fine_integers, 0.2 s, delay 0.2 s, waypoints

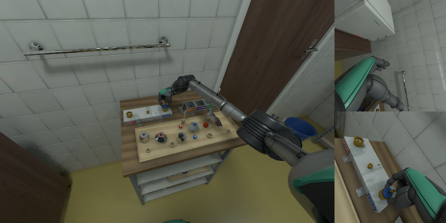R 662 -177 65, 1 0 -100, 84 55 1, 6, tips 4 32 124, 25 61 125, 7 45 70, -10 42 62, -22 41 56. L 246 471 440, 85 -50 17, -53 -75 41, 96, tips 15 12 123, 21 -106 124, 4 -106 125, -13 -107 122, -28 -104 102. Base. Head -16 38. Camera 125 -23 549, 69 -22 -69, -27 -96 3
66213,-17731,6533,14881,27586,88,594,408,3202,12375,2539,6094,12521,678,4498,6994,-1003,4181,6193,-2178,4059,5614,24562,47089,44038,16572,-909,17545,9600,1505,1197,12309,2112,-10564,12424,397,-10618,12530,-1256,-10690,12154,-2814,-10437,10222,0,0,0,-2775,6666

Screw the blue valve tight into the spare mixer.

66194,-17779,6610,15004,27492,100,0,1907,4302,11975,1839,4994,12021,677,4495,6918,-1005,4177,6201,-2110,4068,5527,24550,47067,43975,16591,-904,17546,9600,1503,1196,12310,2112,-10563,12425,397,-10616,12531,-1257,-10692,12153,-2815,-10436,10223,-22,-39,-1,-2612,6641
